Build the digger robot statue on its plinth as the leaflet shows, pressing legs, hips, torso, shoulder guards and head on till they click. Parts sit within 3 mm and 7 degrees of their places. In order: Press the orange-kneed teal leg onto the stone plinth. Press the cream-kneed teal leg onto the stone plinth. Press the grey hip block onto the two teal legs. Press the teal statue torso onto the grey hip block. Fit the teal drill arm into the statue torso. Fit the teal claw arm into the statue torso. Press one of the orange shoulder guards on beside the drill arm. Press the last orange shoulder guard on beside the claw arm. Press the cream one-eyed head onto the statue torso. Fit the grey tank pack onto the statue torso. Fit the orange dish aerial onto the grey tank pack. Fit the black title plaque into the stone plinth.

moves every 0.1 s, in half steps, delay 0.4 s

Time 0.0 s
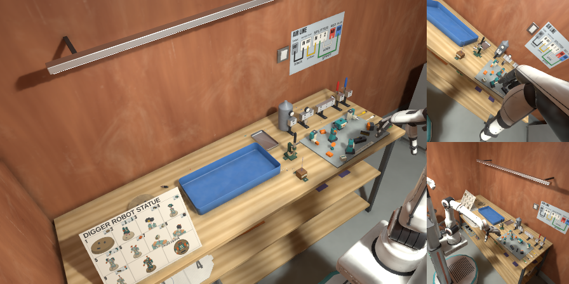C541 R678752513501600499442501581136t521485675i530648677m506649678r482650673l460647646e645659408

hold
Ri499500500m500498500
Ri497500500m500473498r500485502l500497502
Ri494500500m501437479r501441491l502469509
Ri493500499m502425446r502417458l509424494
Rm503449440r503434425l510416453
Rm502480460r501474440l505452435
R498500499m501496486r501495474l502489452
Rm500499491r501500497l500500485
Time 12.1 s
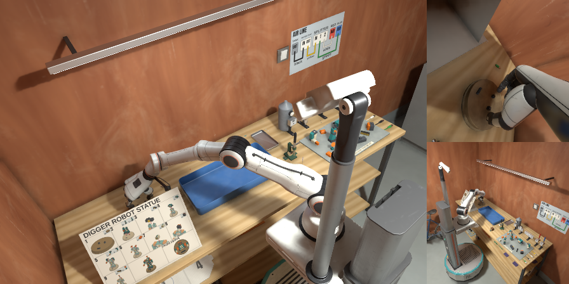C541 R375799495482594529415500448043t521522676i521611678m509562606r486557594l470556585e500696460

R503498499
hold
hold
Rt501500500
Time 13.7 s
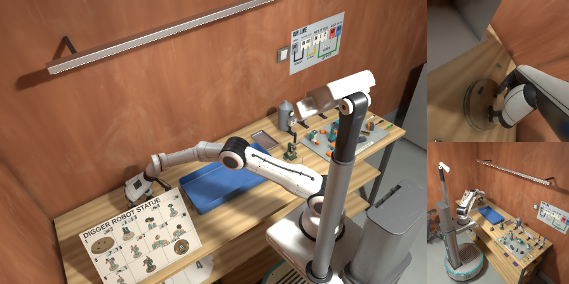C541 R375801495482594529415500448032t521530676i521605678m509562606r486557594l470556585e499697460

Rt500503500i500498500
Rt501509499i501493499m500500497r500501498l501500498
Rt501512498i501491498r500500497l501500497
Rt501507499i501494499
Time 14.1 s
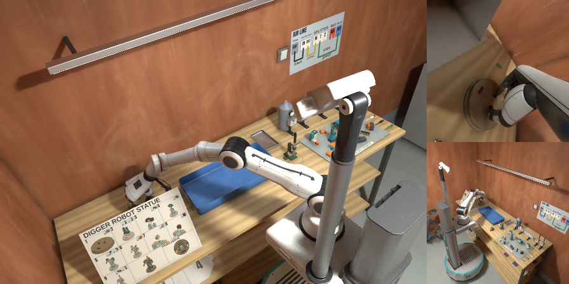C541 R375801495482594529415500448029t521531677i522600678m509561605r486557594l470556585e499697460

R503500499500498500500t500500499i500501500m500500501r500500501l500500501
R503502499t500495500i499505500m500500503r500500503l500500503
Rt500495500i499505500
Rt500495501i499505500
R503502499t501499500i500496500
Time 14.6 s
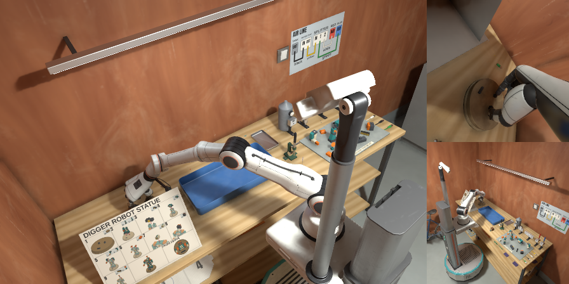C541 R375801495482594529415500448026t521533677i522599678m509562603r486557591l470556582e499697460

Rt501500500i500495500
Ri500495500
Rt501500501i500494500
hold
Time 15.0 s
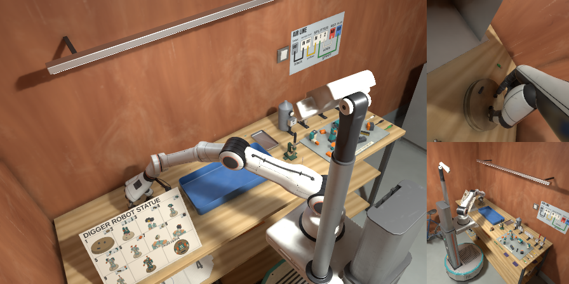C541 R375801495482594529415500447032t521530676i521605678m509561606r486557594l470556585e499698460

Ri500494500
Rt501504499i501495499m500500499r500500499l500500499
Rt501511498i501489497m500500496r500501496l500500497
Rt502518497i502483496m500499495r500500496l501500496
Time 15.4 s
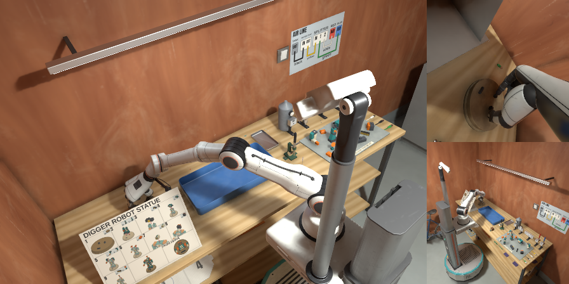C541 R375801495482594529415500447030t521529676i521601678m509561605r486557594l470556585e499698460

Rt502517497i502482496m500500495r500500496l501501496
Rt502517497i502481496m500500495r500500496l501501496
Rm500500495r500500496l501501497
Rt502516497i503483496m500500496r500501496l501501497
Rt502511498i502488497m500500496r500501496l500501497
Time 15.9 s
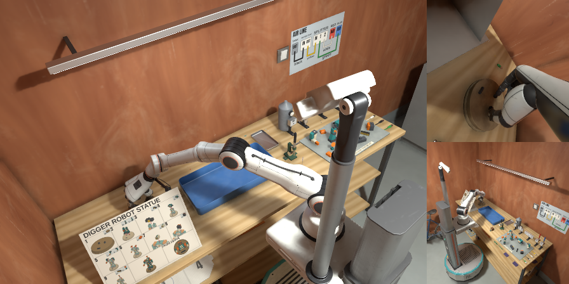C541 R375801495482594529415500447026t520532676i521598678m509561602r486557591l470556582e499698460

Rt501506499i501493499m500501497r499501497
Rt501505499m500501500r499501500l500500501
Rm500501503r499501502
hold
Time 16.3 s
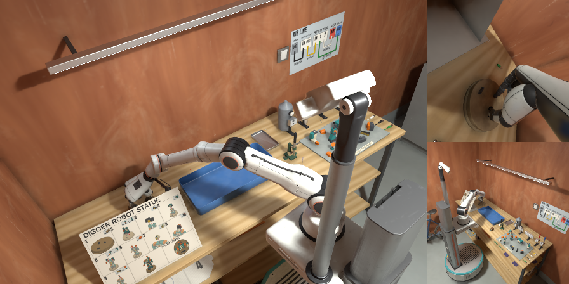C541 R375801494482594529415500447026t520532677i521597678m509561595r486557586l470557577e499698460

Rm500500503r500500502l501499502
hold
Rm499500502
R504500502r500500501
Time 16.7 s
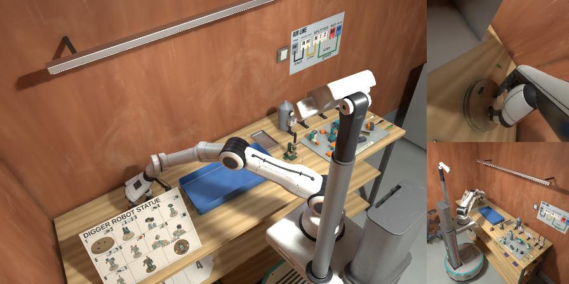C541 R375801495482594529415500447027t520531676i521598678m509562594r486559584l469558577e499698460

R504498502
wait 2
R504498502500498500500t501508499i501491498r500500499
R506498502500496500500t501509499i501489498m500500499r500501498l500500499
R507498505500492500500
R508498506499488502500t501510498i502487497m500500497r500501498l500501498
R511498509499486502500
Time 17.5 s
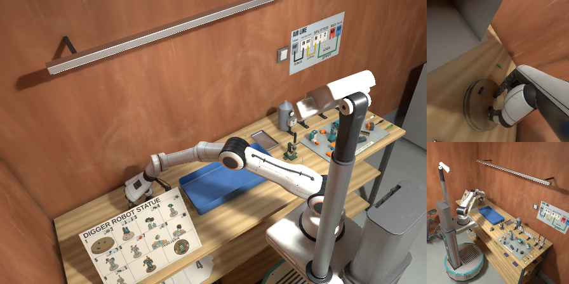C541 R375801495482594529415500447027t521531676i521598678m509562598r486558587l470557579e499698460

R516500513500482500500
R517502516501478498500t499502500i502489498r499500499
R521504518501478498500t499498501i501490498m500500501r499500501l501499501
R521504518501478498500m500500502
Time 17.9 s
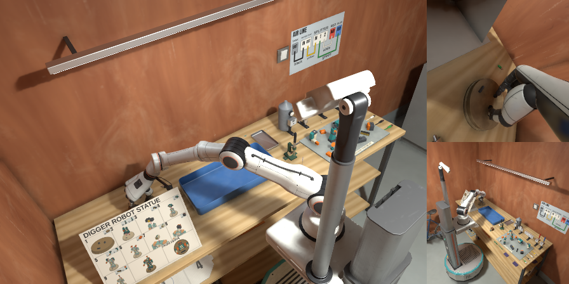C541 R375801495480594527419499442026t522534676i521599679m509562596r486559585l469557577e499698461

R521506518501478498500t501500500i501490498m500500503r500500502l501499502
R520508515499480497500t501503499i502489498
R515510511499486497500t500504499i502487498
Ri503484498m500500499r500500499l500500499
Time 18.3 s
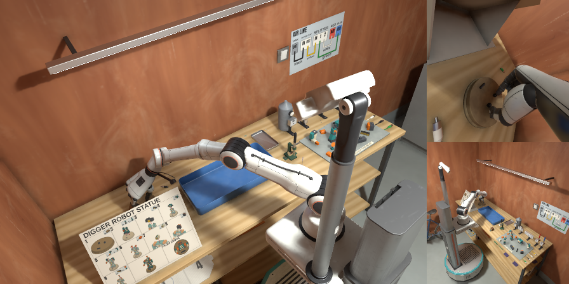C541 R377800497475594524428499431022t521538676i521600678m509562595r486559584l469558577e500702465

R512510503502498496500t500503499i503483497
Rt500503500i503482497m500501498r500500498l501501498
R503498499500500500500t500504500i503481497m500501498r500501498l501501498
Rt500504499i503480496m500501498r500501498
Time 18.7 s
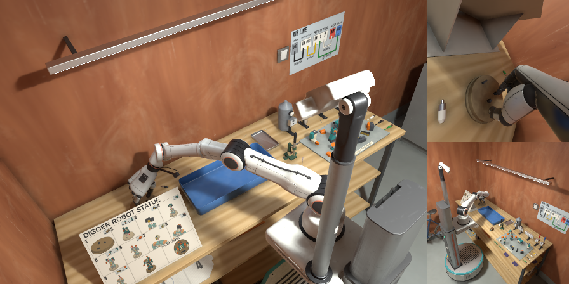C541 R378799499471594520438498421022t522539675i520603678m509562597r486559586l470557579e500707468

R506498502i503482496m500500498r500501498l500501498
Rt501503499i503483496
Rt501503499i503483496m500501498r499501498
Rt500503499m500501498r499501498l500500498
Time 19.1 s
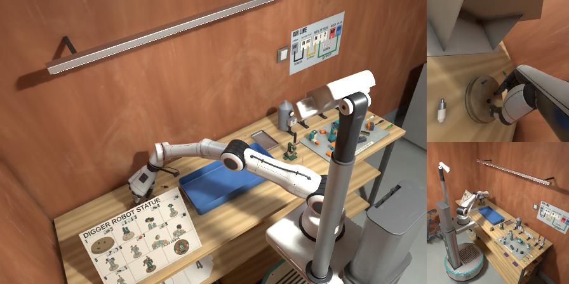C541 R378799499471594519439497421017t522543675i520600679m509562595r486559584l470558577e500708468

Rt500503500i502484496m500501498r500501498
Rt500502500m500501498r500501498l500501498
hold
hold
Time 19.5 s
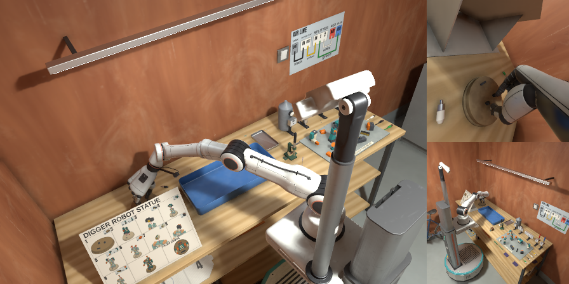C541 R378799499471594519439497421010t523547674i521594678m509563592r486560582l469559575e500708468

hold
Rl501500500
hold
hold
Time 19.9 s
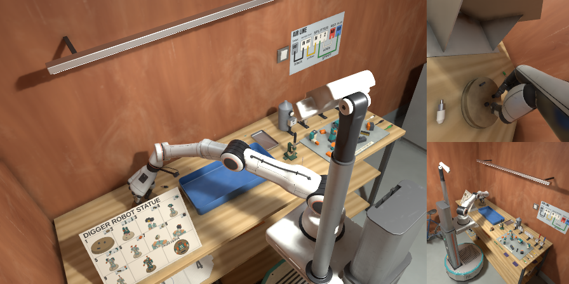C541 R378799499471594520439497421006t523550673i522590677m509564589r486561580l468559572e500708468

hold
hold
hold
Rl500500499
Rr500500499l500500499
Rl500499500
Rl500500501
hold
hold
Rl501500500
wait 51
R503498499500500500500
hold
hold
Ri502491497
Rl499500500
Rt499496501i501495499m500499502r501500502l500499502
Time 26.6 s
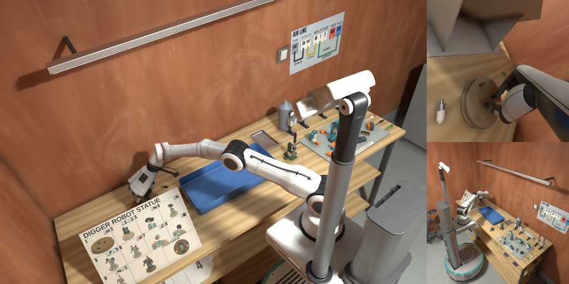C541 R378799499471594519439497421004t523550673i522588677m509564589r486561579l468560572e500708468

Rt499488502i500505500m500498507r501496505l501497506
Rt499482503i499514501m500500510r500497508l501498507
Rt499484502i499515501m500499512r499498511l502498508
R503496499i499513501r499500509
Ri500504501m500499505l501499504
Ri500500501m499500503r500500502
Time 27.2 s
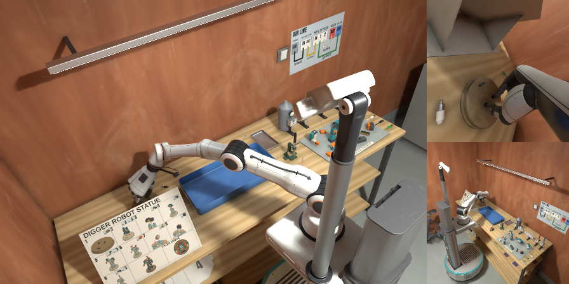C541 R378799499471594519439497421012t522542675i522590676m509562594r487558583l468557576e500708468

Ri500498500
R504488502
R506478502t501498501i500501500
R504476500499510497500t501493500i500507500
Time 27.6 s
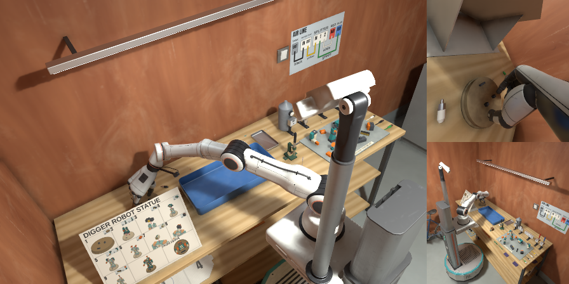C541 R378799499471594519439498421032t521530676i521605678m509561604r486557593l470556584e500708468

R503482497498522495500t500488500i499512500
R501486494494534493500t500484500i500516500
R501490494492542492500t500483500i500517500
R501492494492544492500t500488500
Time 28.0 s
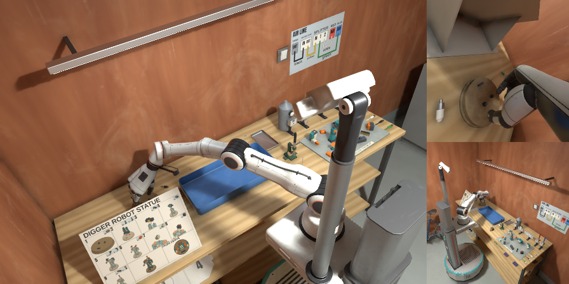C541 R378797500471594520438498422034t521528677i522605678m508561606r486557594l469555584e500707468

R501494494491546492500
R502494494490546493500
R502496494492544494500
R502496494491542496500
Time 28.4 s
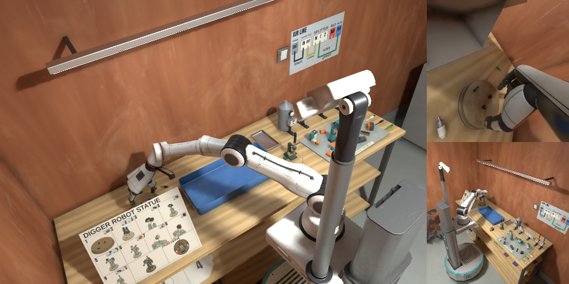C541 R379795499483596521419498441063t521509677i521625678m508562606r486557594l469555584e501699465

R502496496491540496500
R502498496493536497500
R502496496494532499500
R503496497496526500500
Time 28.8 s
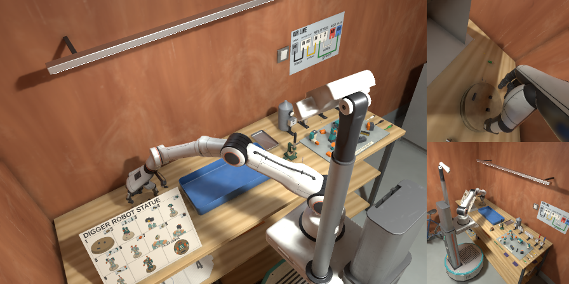C541 R379795497495598517404500472068t521505677i521628678m508562606r486557594l469555584e501694461

R503498499496520498500
R503500499498512499500
R503500499500508500500
R503498497500504500500
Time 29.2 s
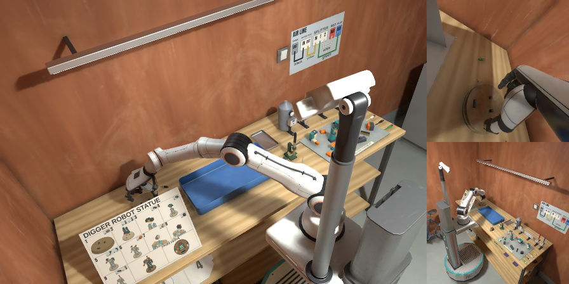C541 R379795497500599511400500499068t521505677i521628678m508562606r486557594l469555584e501691459

hold
hold
hold
Rt500499500i500502499
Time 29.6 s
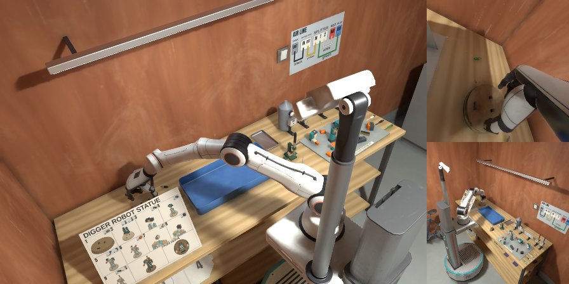C541 R379795497501600509400500508068t521505677i521628678m508562606r486557594l469555584e501691457

Rt500488500i501515496m500504512r500500504l501500501
Rt498470495i504535486m498527539r498509532l501498515
Rt498457484i507544478m497578551r493552561l496521552
Rt505462477i507536477m498604527r492606549l489579558
Rt501474478m500583501r497615509l485617515
Rt500489488i502510491m500540491r503572484l487593477
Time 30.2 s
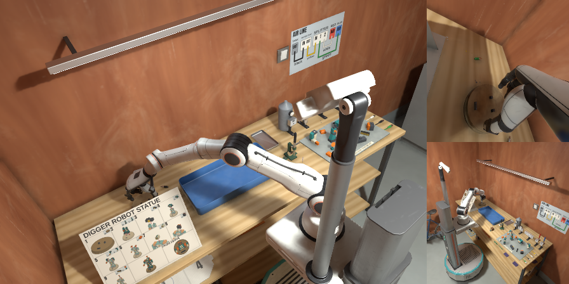C541 R380795496501600509400501508075t521501677i522633677m508562609r486557595l470555585e501691457

Rt498496495m500518493r504524487l497543470
Rr502505497l501512486
Rt500504502i500495505m500499504r500497505l505497504
R503500499t500509508i500489511m500490511r500491511l505489513
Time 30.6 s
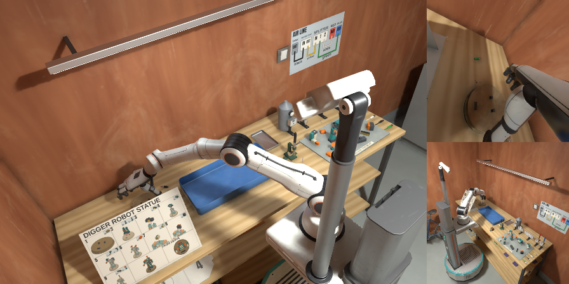C541 R379795496501600509400501508136t523452654i529680651m506667655r478660656l459636647e501691457

R503504499t500512512i500488512m500488512r500488512l503488513
R504508500t500512510i500489511m500488511r500487512l502488511
R504508500t500510506i500489510m500488510r500487510l501494505
R503508499t500509505i500488509m500489508r500489509l500496504
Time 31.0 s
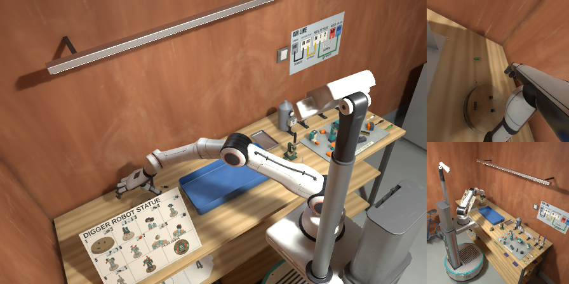C541 R380795496501600509400501508136t521449650i530683648m505683650r482684645l457676621e501690457

R503508499t500506504i500494504m500495504r500495504l500497503
R503506499t500504503i500496503m500497502r500497502
R502506501t500502502
R503506499t500503502
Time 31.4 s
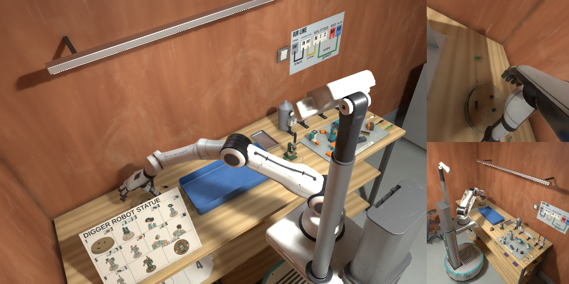C541 R380797496502600509400501508136t521464663i530668664m506667666r482668661l460661636e501691457

R504506500t500498499i500497502m500499501
R503504499t500495496i500499500
R503504499t500501500
R503502499t500503501i500501499m500501499
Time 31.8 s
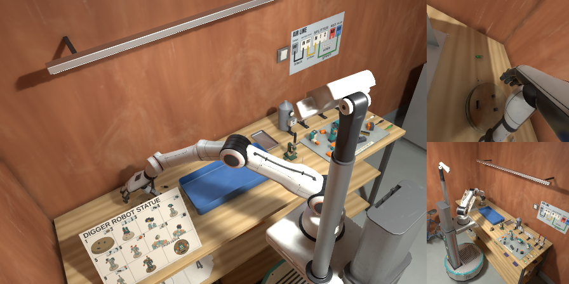C541 R380799496501600509400501508136t521471668i530661670m506661671r482661666l460658638e500692458

Rt503503502
Rt501501501
Rt499501500
hold
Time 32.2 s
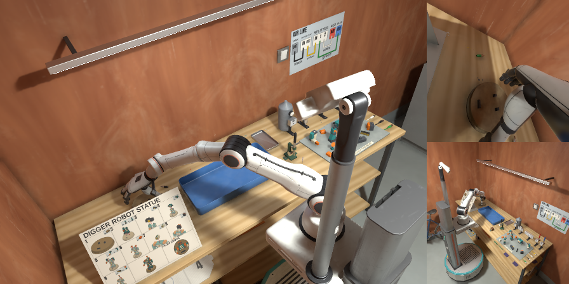C541 R380801496501600509400501508136t521469667i530659670m506660672r482661666l460658639e500693458

hold
R504504500499500502500
R504510500500500504500
R504516502
R502514501501500503500
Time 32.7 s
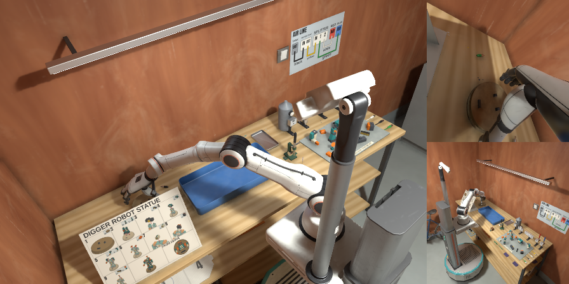C541 R380801496501600509400501508136t522474669i530659670m506661671r482661666l460658639e500693458

R503514499
R503510499t500501502i500499502m500497502r500498502l500497502
R503506499t500504503i500496503m500495503r500496503l500495504
R503502499t500505503i500494503m500495503r500495503l500495503
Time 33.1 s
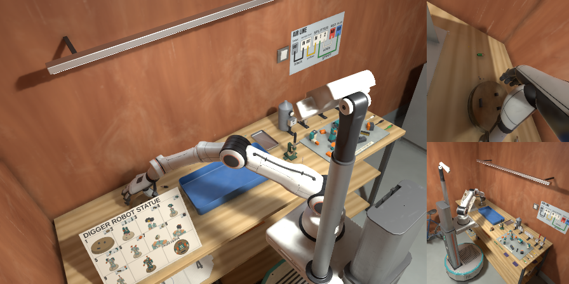C541 R380803496500600509400499508136t521474668i530659670m506661671r482661666l460658639e500694458

Rt500506503i500493504m500495503r500494503l500495503
Rm500496503r500495503l500495503
Rt500503502i500494503m500496503r500496503l500495503
Rt500503501i500493502m500495502r500495502l500496503
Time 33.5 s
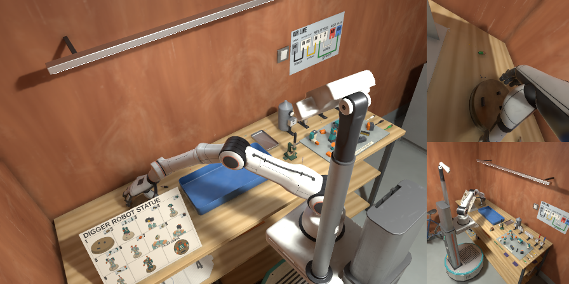C541 R380806496499600509400498508136t521475670i530658672m506658673r482659668l460655641e499695458

Rt500504502i500495502m500494501r500494501
Rt500504502i500501500m500495501r500495500
Rt500499499m500495500r500495500l500498501
Rt500506501i500497501m500498500l500497502
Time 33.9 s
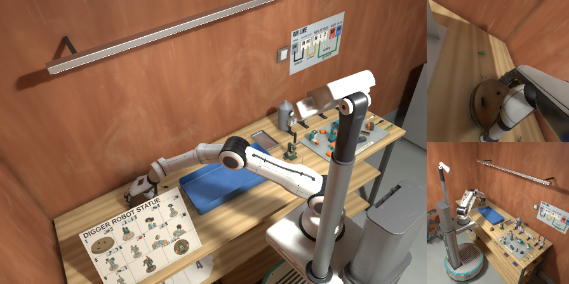C541 R380807496499600509400498508136t521481673i530651676m506652677r482652672l460648645e499695458

Rt500517504i500489503m500495500
Rt501528506i499484504m500492501
Rt501532506i499483504m500490501
Rt501533506i499480505m500486501r500499500
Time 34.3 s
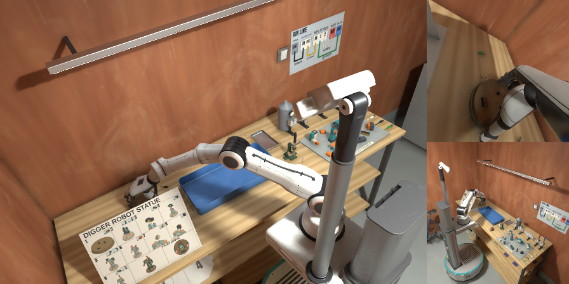C541 R380806496499600509400498508136t521483674i530651676m506647678r483645672l460645647e499695458

Rt500535506i499479505m500485501r500495500l500498501
Rt500536506i499478505
R502498501499498502500
R502498501499494502500r500495501
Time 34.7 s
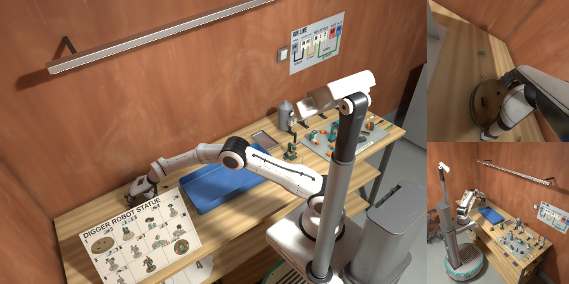C541 R380806496500600509400499508136t521486675i530648677m506647677r483644672l461641649e499695458

R503498499501492503500
R504498500501488503500
R504498500499486502500t497537506
R503498503499482502500
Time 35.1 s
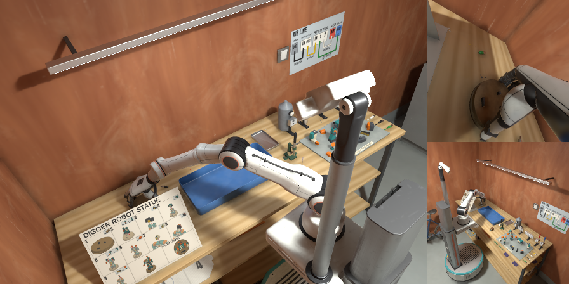C541 R380806496500600509400500507136t521485676i530648677m505647678r482640672l461638650e499695458

R505498504501480503500t495537506m502486501
R504498506501480503500
R504498506498478504500t492537505i500478505r501498500
R505498509498478504500
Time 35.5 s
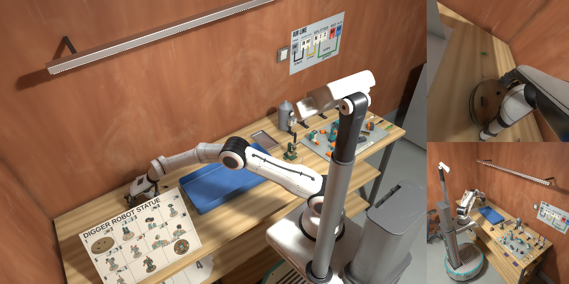C541 R380806496500600509400500501136t524485676i529648677m505646678r482638673l461638650e499696459

R504498511499478502500
R504496511499480502500t491537505
R504496511498480504500
R504496511499482502500
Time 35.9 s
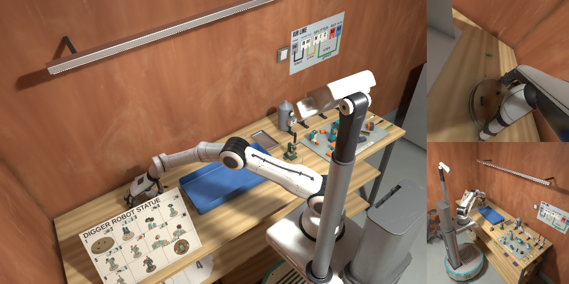C541 R381806497499600509401500488136t525485676i530648677m505646678r482638673l461638650e500698461

R504496511501486503500
R505496509501488503500
R505496509499490502500
hold
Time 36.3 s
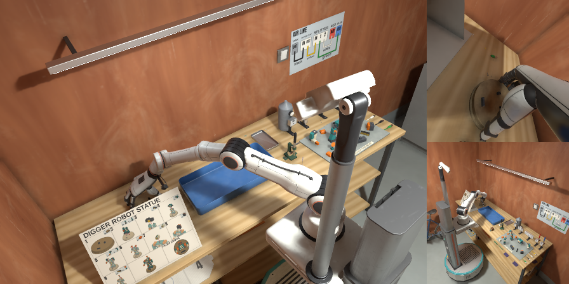C541 R381806498497600508403499474136t521485675i530648677m506646678r483639673l461638650e500702464

R504496506499494502500
R504498506
hold
hold
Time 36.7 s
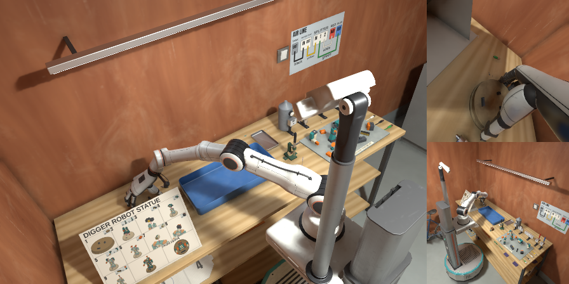C541 R381806499497600508406500467136t521485676i530648677m506646678r483639673l461638650e500705466

R504498502t497518504i500489503m500492501r500498500
R503498499500500500500t501500500i500499500m500499500r500499500
Rt500499500i500501500m500501500r500501500
R504496502t500499499i500502499m500502500r500502500l500502499
R504492502t500497499i500502499m500502500r500503500l500503499
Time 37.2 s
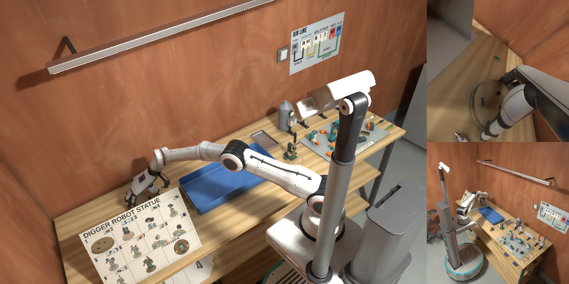C541 R382806499497600508406500465136t521485676i530648677m506646678r483639672l461638650e499706466

R503486499t500498498i500502498m500502499r500503500l500503498
R503472499t500493497i499506496m500508496r500509500l500508496
R503460499t500494497i499505497m500507496r500514496l500510494
R507448499t500497498r500512496l499511493
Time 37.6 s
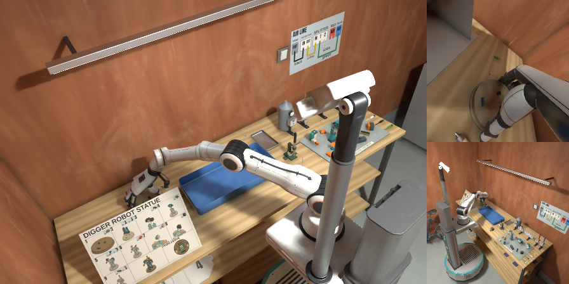C541 R382806499497600508406500465136t521482674i531650676m506649678r483641672l461639650e499706466

R513442499
R521440502
R529446504
R531460505
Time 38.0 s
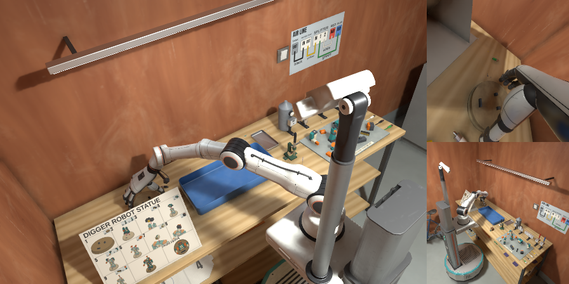C541 R382801500497600508406499465136t521477672i530656673m506656674r483651671l461647646e500703466

R526472505
R518486503
hold
hold
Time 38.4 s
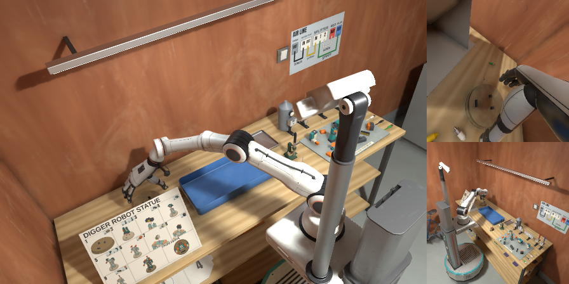C541 R385790500496600508406499465136t521477671i530656672m506657673r483657669l460654641e504692465

hold
hold
Rt501501501i499499501m500490501r500498500
Rt500503502i496497502m500454495r499468503l501489506
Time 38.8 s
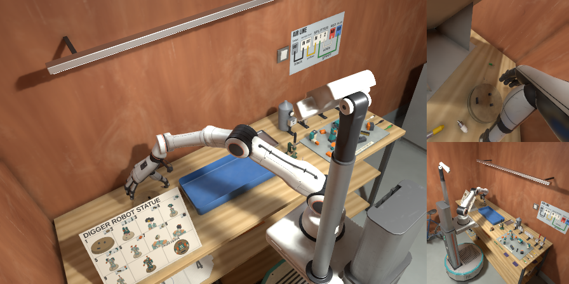C541 R389786501496600508406499465136t521477671i530656672m506657673r483657669l460654641e506688465

Rt500506503i493494503m501421469r501423484l504450511
Rt500506503i494493503m503425439r503413447l509411484
Rt500505502i496495502m503460448r503443429l509421441
R503496499m502489474r503480454l508463437
